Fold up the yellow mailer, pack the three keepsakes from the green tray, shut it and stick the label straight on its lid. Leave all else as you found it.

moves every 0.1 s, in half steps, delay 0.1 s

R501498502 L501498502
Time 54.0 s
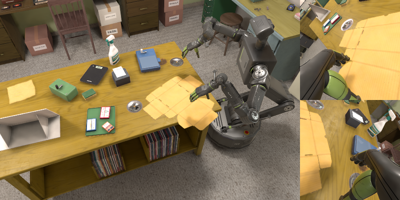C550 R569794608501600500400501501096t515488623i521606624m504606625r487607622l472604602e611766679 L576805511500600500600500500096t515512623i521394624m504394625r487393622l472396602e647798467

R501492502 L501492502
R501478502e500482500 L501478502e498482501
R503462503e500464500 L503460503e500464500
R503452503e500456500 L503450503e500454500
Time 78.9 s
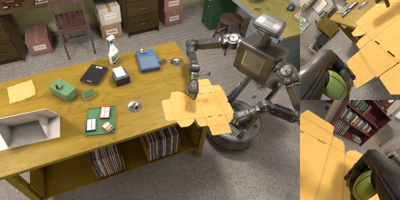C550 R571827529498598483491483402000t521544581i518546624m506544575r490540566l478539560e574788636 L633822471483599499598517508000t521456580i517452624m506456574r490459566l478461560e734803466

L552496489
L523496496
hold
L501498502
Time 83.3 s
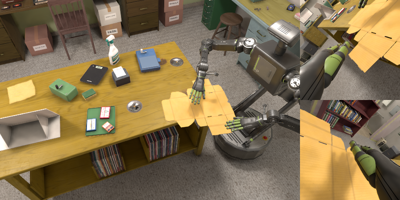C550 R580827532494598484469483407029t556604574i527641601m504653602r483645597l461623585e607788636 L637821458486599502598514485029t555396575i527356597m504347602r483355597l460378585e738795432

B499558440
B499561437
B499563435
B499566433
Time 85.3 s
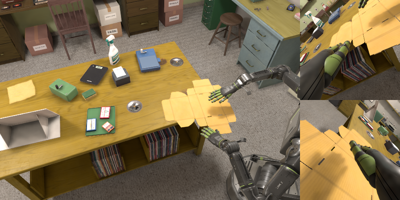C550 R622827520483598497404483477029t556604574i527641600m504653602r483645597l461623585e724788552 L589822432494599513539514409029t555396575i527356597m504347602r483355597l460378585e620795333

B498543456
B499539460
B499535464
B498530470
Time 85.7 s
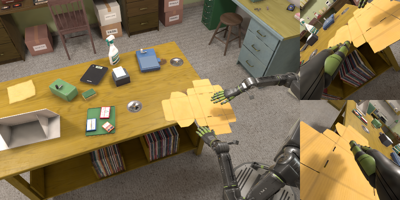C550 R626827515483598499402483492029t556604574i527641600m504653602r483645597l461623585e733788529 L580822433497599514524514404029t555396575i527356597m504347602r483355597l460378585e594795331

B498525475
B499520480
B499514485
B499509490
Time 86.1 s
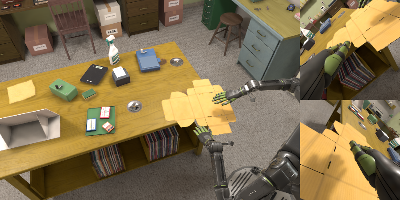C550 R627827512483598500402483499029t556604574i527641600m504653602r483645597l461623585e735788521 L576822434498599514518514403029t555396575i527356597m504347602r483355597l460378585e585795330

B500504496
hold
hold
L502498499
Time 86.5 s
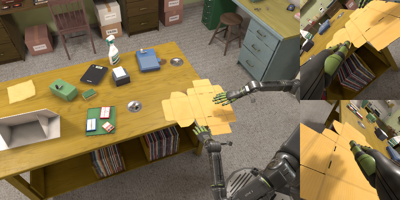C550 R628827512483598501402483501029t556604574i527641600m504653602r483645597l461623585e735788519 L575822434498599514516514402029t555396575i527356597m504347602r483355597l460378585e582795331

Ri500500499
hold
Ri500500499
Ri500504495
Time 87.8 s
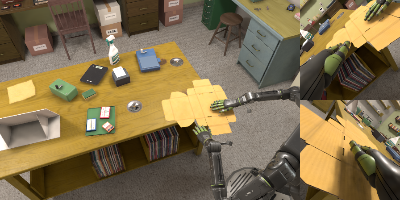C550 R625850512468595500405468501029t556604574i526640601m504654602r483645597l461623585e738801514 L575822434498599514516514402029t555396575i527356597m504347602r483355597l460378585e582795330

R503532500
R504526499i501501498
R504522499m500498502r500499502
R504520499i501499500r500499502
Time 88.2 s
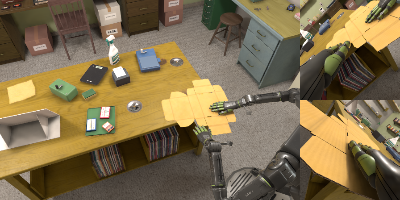C550 R624855512465593501407464501032t556604574i526645595m504656599r483646595l461623585e737804513 L575821434498599514516514402029t555396575i527356597m504347602r483355597l460378585e582794330

Ri501496504m500496505r500499502
Ri501498501m500496504r500498503
Ri501496504m500496505r500497504
Ri501495504m500495506r499498503 L498504501
Ri501497501m500496505r500497504 L491534508508500501500
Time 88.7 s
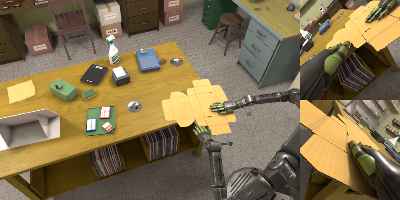C550 R624855512464593501407464501032t556604574i526645595m504656599r482647596l461623585e738804513 L575822434498599514516514402029t555396575i527356597m504347602r483355597l460378585e582795330

Ri501496503m500495506r500496504 L482566516515500502500
Ri502497500m500494507r500495505 L479580518520500504500
R504514499i502499499 L479580521521500503500
Rm500493508r500496504 L477580523521500503500
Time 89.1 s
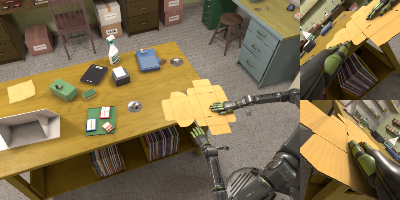C550 R624855512464593501407464501032t556604574i527645593m504656599r482646595l461623585e738804513 L571836438496597526516526405029t555396575i527356597m504347602r483355597l460378585e587801328

R504514499498500491500i501498502m500492509r500496505 L477580525520500504500
Rt499500500m500492510r500495505 L480578528520500504500
Ri500498503m500491510r500495506 L479574534520500504500
Rt500500501i500498504 L478566545520500504500
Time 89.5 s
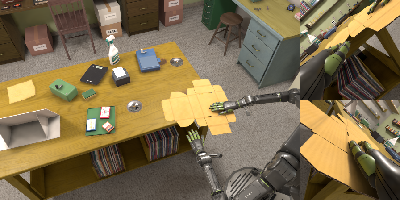C550 R624855512464593501407464501032t555604574i528645593m504656599r482646595l461623585e738804513 L567851443494592538515539409029t555396575i527356597m504347602r483355597l460378585e589808330

Ri500498504m501490510r500495506 L479554555518500503500
Rm501491510 L482530561
Ri500497504m501490510r500494506 L487508564503500503500
Rt500500499m501490510 L491498566
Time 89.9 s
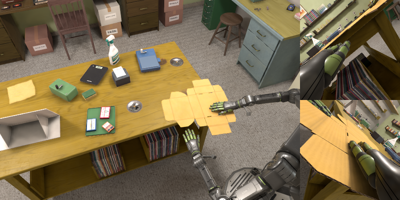C550 R624855512463593501407463501031t556604575i527644595m504655600r482646597l461623585e738804513 L562862455493587549514549414029t555396575i527356597m504347602r483355597l460378585e590816341

Ri500497504m501490511 L490492562
Ri500497504 L490468540500506503500
Rr500495506 L490444519499510508500
Ri500497504m501491510 L487446519503514519500
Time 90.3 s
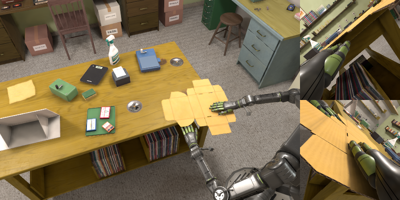C550 R624854512463593501407463501031t556604574i527644596m504654601r482645597l461623585e738804513 L560860467493587549512550414029t555396575i527356597m504347603r483355597l460378585e588819353

Rm501491509 L487460530504516526500m500499499
Ri500497504m501492508 L487466540504518531500
Ri500497504 L487468543504520531500m501498498
Rm502490509 L491466548502520530500
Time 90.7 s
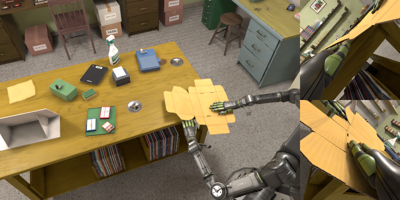C550 R624854512463593501407463502031t556604574i527644596m503654602r482644598l461623585e738804513 L556850473483584552492551414029t555396575i527356597m503349604r483355597l460378585e585816357

Ri500498503m503490510 L494464551502522530500i500500499m502497496
Rr501496504 L498462552501522531500t499499500i499503502m502497496
Rr502496504 L503462553499522530500i500499497m502496496
Ri502497503m505491509r503497503 L508460546495524528500t503501500i500501500
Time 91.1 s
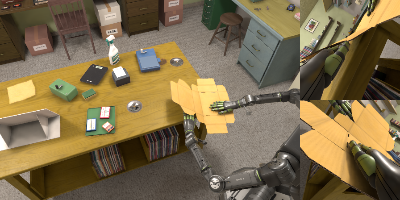C550 R624854513462593502407462503030t556604574i525644597m501653602r480644599l461623585e738804512 L553843483474578556468548418026t552395575i527359600m504349604r483355597l460378585e584815368

Rm506491509 L512456535491526529500t504501500i501496495m501497496
Ri501498502r503497503 L518454527487524527500m501499498
Ri501498501 L525454523485520526500t505502499m501497496
Rm505491509 L537456518479514524500i500495494m500496494
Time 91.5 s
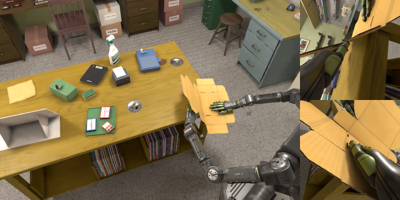C550 R624854513462592501408462503029t556604574i527643598m503653602r482643599l461623585e738804512 L555832492468576557443532424026t554396574i526361603m505348605r483355597l460378585e580807379

Ri501498501m505491509 L546458516472506519500m500495493
Ri501499500m506492508r503497503 L548470509468498509500i501495493m500497495
Ri501499500 L545484503467492499500t502500500i501495493m499500499
Ri501499499 L541492499469486492500i501496493
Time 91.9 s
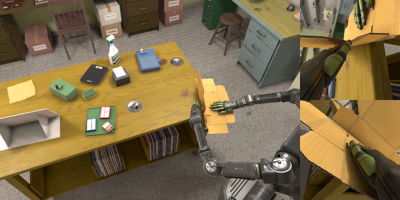C550 R624854513462592501408462503029t556604574i527643598m504653603r482643599l461623585e738804512 L563825494461582541438510422031t560399575i526359600m505347603r483355597l460378585e577798386

Ri501500498 L541496496470482487500t498498499i500500499m499500500
Ri501501497 L541496496468480485500m500501500
Ri500502496r502498503 L541494499470478487500
Ri500502495 L540494497476474484500t491494497i501497496
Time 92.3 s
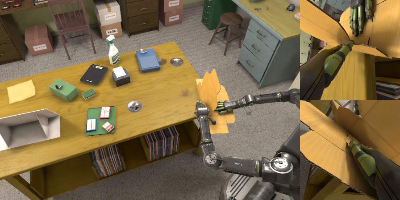C550 R624854513462592501408462503030t556604574i527643598m504653602r483643598l461623585e738804512 L571826493465591520446497416032t565402576i526360601m504350606r483355597l460378585e578794392

Ri500503494r502498503 L537498494480470483500t490493497m500495494
Ri501502495r502498503 L536500495481468482500t489493496
Ri501500498m507490510 L536500498481466482500t487492496i501496495
Ri500500502m508490511r505498503 L537500500481466482500t486491496
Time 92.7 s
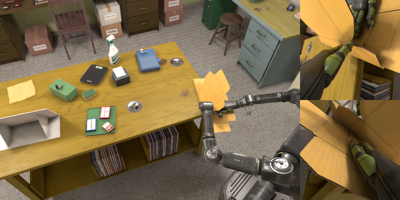C550 R624854514462592502408462504032t556604574i527646592m502655600r480646596l461623585e739804512 L578827490473596498461487409032t565402577i526360601m504350607r483355597l460378585e579791397

Rm509489512r506498503 L537498500483468483500t486491495i502497495
Ri499499503 L535498501484470485500t485491495i503498496
Rt499500500i499497504m511488513r508496505 L534500505485472486500t485490493i504502501e512486529
Rt502499500i500497504r508496505 L526504509491480489500t485490492i505499497e511492522
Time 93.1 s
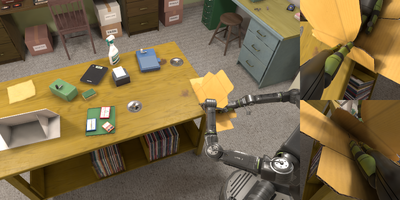C550 R625855514462593501408462505032t555604574i527646593m499655600r479647595l461623585e739805512 L585828488484597481478478405034t561402579i523356597m504350606r483355597l460378585e581791402

Rt500500501i501497503m515488512r508496505 L519508510t484489491i506500497
Rm517489511r507497503 L516512510t481488490
Rt499501500i502498502m518489511 L516514510t482489489i507501499
Rm518488511r506496504 L515514508t482490490i507501498
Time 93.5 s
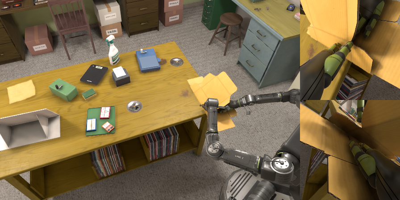C550 R625855515462593501408462506031t556603575i525644596m498654601r482646597l461623585e739805512 L589830489489597478483476404031t558399577i523355594m504350606r483355597l460378585e582791404

Ri503498502m519488511 L514514507t485493492i508501500
Rm520488511r505495504 L510514505
Rm518488511 Li509500501
Ri501498502m518488511r503496504 Li509500502m500496494
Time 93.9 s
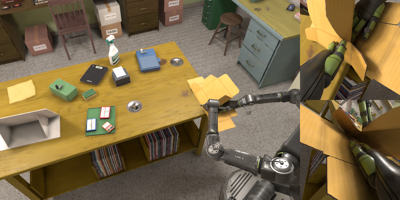C550 R625854515462593501408462506030t556604574i527643596m500653602r485645597l461623585e739805512 L590832490490597479485478404023t548391569i523356593m504350607r483355597l460378585e583792404

Ri501498503m519487511r502497504 Lt495499500i510501503m500495493
Ri500498503m519487510r501497503 Lt507503504
Ri499498502m519488510r500497504 Lt510504505i510502502m500500499
Ri498499502m518488510r500496504 Lt509504504
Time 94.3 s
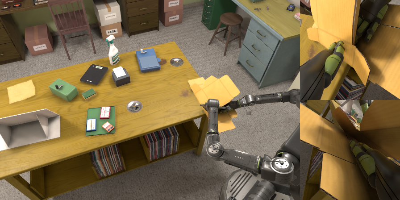C550 R625854514462592501408462505029t556604574i530643597m503653603r487644598l461623585e739805512 L590831490491598480486479403023t543390568i526355594m504349605r483355597l460378585e583792404

Ri497499501m517487510 Lt505503502i509502503m500501500
Ri496499502m517488510r499497503 Lt505503503m500495494
Ri496499501r498497503
Ri496500500r496498502 Li508505505
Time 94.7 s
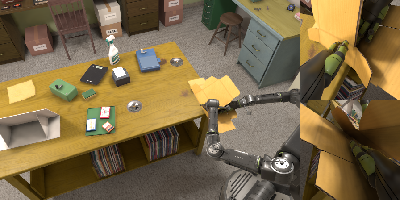C550 R625854514462592501408462504028t556604574i529643598m505652603r489643599l461623585e739804512 L590831490492598480486479403026t553395573i527354593m504352609r483355597l460378585e583792404

Ri495500500m516489509 Li508505506
Rm516490508r495499502 Lt501500500i508506506m500501500
Ri495500499r494499502 Li508506506
Rm516490508r494498502 Li508507507
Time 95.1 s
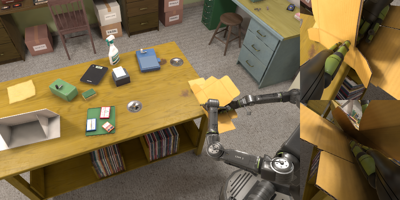C550 R625854513462592501408462504029t556604574i528643598m505652603r487644598l461623585e739804512 L590831490492598480487479403029t556396574i527354594m504350606r483355597l460378585e583792404

Ri495500499r493498502 Lm500494493
Ri495500498r492498502 Lt499500500i508507507
Ri495500498 Li508507508m500494493
Ri496501497m516491507r493498502 Li508508508
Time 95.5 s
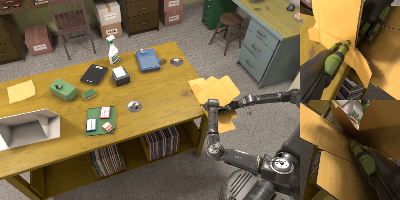C550 R625854513462592501408462504029t556604574i527643598m505653603r483644598l461623585e739804512 L590831491492598481487480403029t556396574i527355595m504349606r483355597l460378585e583792404

Ri496501496r494498501 Li508507507m500501500
Ri496502495 L506514495490502501500
Ri497502494r495498501 L516506494492488499500
Ri500501499 L526494493490474498500i508507506m500495494
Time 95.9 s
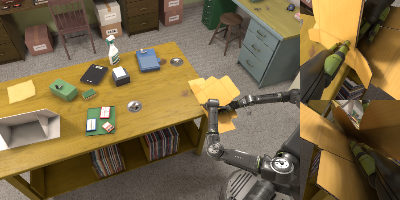C550 R625855513462592501408462504030t556604574i524644595m505653602r482645597l461623585e739804512 L591831491492598481487480403027t556396574i527356596m504352608r483355597l460378585e583792404

Ri503500501m514490509r495497503 L530486495490470498500i507506505m500494493
Ri503500502 L524480497493472498500
Ri502498504r495497504 L492478494501494504500i505502502
Ri501498503 L454480487509518511500i504501501
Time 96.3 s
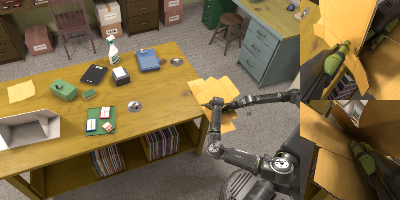C550 R624855513462593501407462503031t556604574i526646594m509654600r482646596l461623585e738804512 L596827490499597478508478403025t556396574i530363603m504350606r483355597l460378585e583791405

Rm510489510 L433484481515528511500i504501500
Rm509488510 L429492480519528510500i500497497
Ri500498502m509488511 L427506474525522505500i498498498
R506512495i500498503m508488511 L429520464528514499500i497497497
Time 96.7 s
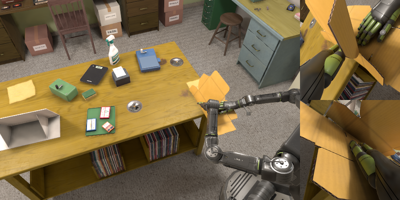C550 R624855512463593501407463502030t556604574i527645595m510654601r483646597l461623585e738804513 L581824487488599492491491401025t556396574i533362602m504350606r483355597l460378585e578793392

R506496495 L444526445523500496500i495496496
R506476492i500498503m507488511 L464522425515488492500i495496496e484520400
R514458483499494493500m504490510r497496503 L476502412509482492500
R525446468499488498500m500493506r503501499 L481478405506480492500
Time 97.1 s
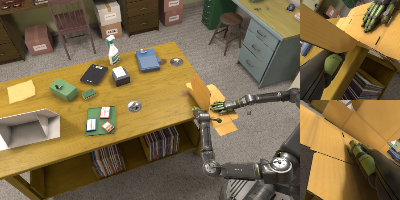C550 R625852512465594501406465502027t556604574i528643598m516649605r478643600l461623585e738803513 L571829477490599506491506401027t556396574i528358598m504350606r483355597l460378585e575797377

R539440447500480506500m496500501r504503497 L489454411505482493500
R553442433498472510500m493506495r504503497 L494438417505482493500
R558444426496470511500m493507494 L502426429505482493500
R559442425496470511500i500501498m493507493 L507418438503482492500
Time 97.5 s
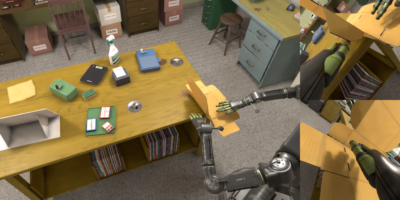C550 R634839500461592493409460486026t556604574i527642598m510647609r482644598l461623585e750793514 L569818456494599511508511401028t556396574i527357597m504350606r483355597l460378585e574792352

R558444426496470511500m495505494 L515422453502488493500m500497496
R556446427498470513500 L521430466500498494500
R545454436498474510500 L531456484498514494500
R535464451498480507500 L536480495493528495500
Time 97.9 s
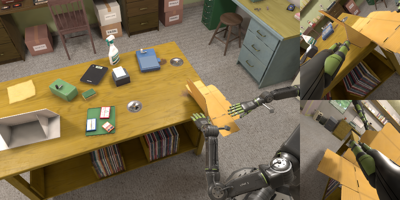C550 R646827484455588483418452468029t556604574i527643597m505653602r482644598l461623585e761787512 L573803446498599513513513402028t556396574i527357597m504350606r483355597l460378585e573786347

R519480473498488504500e513488497 L538492501492536497500
L538492504492536497500
R500498500 L540492503493536495500
L541492501493536495500
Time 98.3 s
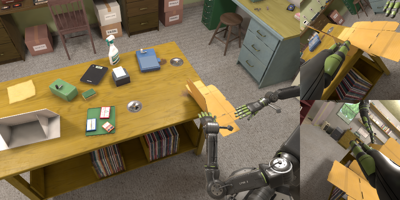C550 R650823479454587479422450463029t556604574i527643596m504653602r482644598l461623585e763785511 L580801446503600507491508401028t556396574i527357597m504350606r483355597l460378585e572786351

R502498499 L540492500493536498500
L538492501493534498500
L541490501492536497500
L540492503493534495500e497494540
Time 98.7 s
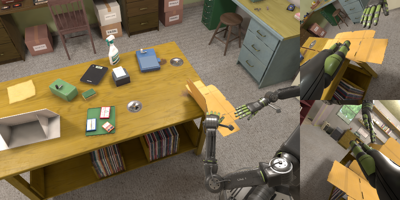C550 R650823479455587479422450463029t556604574i527643596m504653602r482644598l461623585e763785511 L589799447506600501464503407028t556396574i527357597m504350606r483355597l460378585e571786359

L535492501495530497500
L526494499496522498500
L516496500497514500500
hold
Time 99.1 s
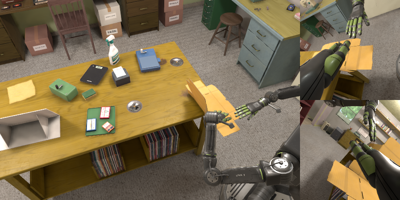C550 R650823479455587479422450463029t556604574i527643596m504653602r482644598l461623585e763785511 L597798447508600494443500418028t556396574i527357597m504350606r483355597l460378585e571785367

hold
L500498497
Ri500500501
Rt510492505i499495506m500498503r500499501
Rt523467520i498485515m501487511r501475518l500493507
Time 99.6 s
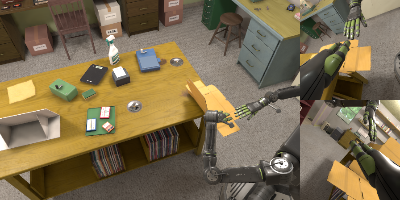C550 R650823479455587479422450463030t556604574i527644596m504653602r482644598l461623585e763785511 L597798447508599494443500418028t556396574i527357597m504350606r483355597l460378585e571785367

Rt514437538i498476520m501473519r504430519l506457520
Rt481415545i498469521m502461519r507403486l515424501
Rt442414530i498478513m501470512r507424452l517427470
Rt449444513i499485507m501480505r504466451l505459459
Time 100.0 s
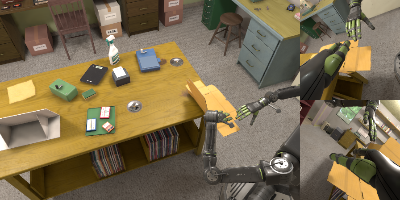C550 R650823479455587479422450463070t564532619i525615620m506619623r488556606l473562599e763785511 L597798447508599494443500418028t556396574i527357597m504350606r483355597l460378585e571785367

Rt466469499l505490474
Rr500500492l504500490
Rt493495498i500502499l502500495 Lm500496495
Lt514509503i499502502m500495494
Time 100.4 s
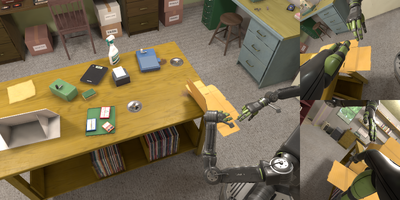C550 R650823479455587479422450463096t519489624i524602625m506607625r490540567l477539563e763785511 L597798447508599494443500418028t556396574i527357597m504350606r483355597l460378585e571785367

Lt529536517i497506505m500501499r501502501l501499500
Lt523570533i495509508m500514505r502504503l503499500
Lt489596538i495510508m500519504r504510505l507499499
Lt443602521i497508505m500517502r504509504l508498499
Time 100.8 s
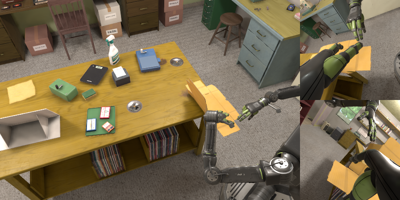C550 R650823479455587479422450463096t515488623i523602626m507607625r490540566l478539560e763785511 L597798447508599494443500418068t584443599i523364603m504357611r484358600l462377585e571785367

Lt439571503m500504496
Lt457541490m500502498r501504501
Lt481517490
Lt492507493r500502501
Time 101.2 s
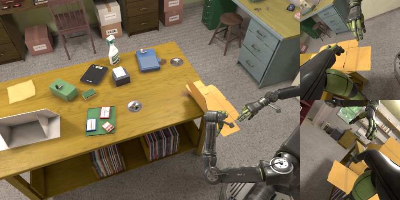C550 R650823479455587479422450463096t515488623i523602626m507607625r490540566l478539560e763785511 L597798447508599494443500418096t521532612i521371607m504368608r487368604l469376585e571785367

Lt496503497
Lt498501499
hold
hold
B500499501
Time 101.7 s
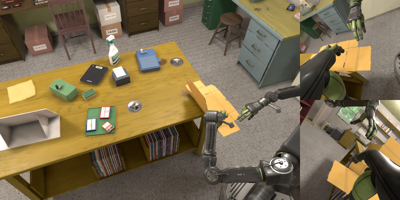C550 R650823479455587479422450463096t515488623i523602626m507607625r490540566l478539560e763785511 L597798447508599494443500418096t515537607i521371607m504369608r487369604l470377586e571785367

B501496504
B502490509
B503483514
L504498502 B504477519
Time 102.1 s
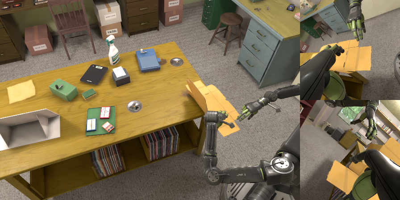C550 R649823480455587478422450461096t515488623i523602626m507607625r490540566l478539560e762785514 L597798447508599494444500417096t515537606i521371607m504369608r487369604l470377585e572785367

B505471523
B506466528
B508461533
B509456537
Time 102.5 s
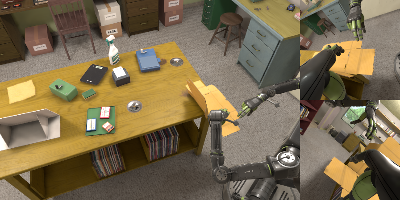C550 R651823488457587475426450455096t515488623i523602626m507607625r490540566l478539560e761785529 L602798451509599495451500413096t515537606i521371607m504369608r487369604l470376585e582785369

B510451541
B511447545
B512444548
B513440551
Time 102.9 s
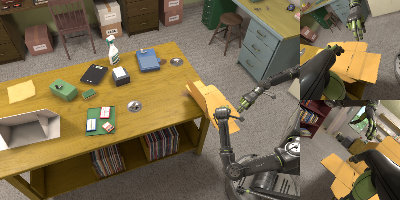C550 R652823500460587469432450446096t515488623i523602626m507607625r490540566l478539560e756785553 L608798457509599496462500407096t515537606i521371607m504369608r487369604l470376585e598785373

B513438553
B514435556
B515433557
B515431558
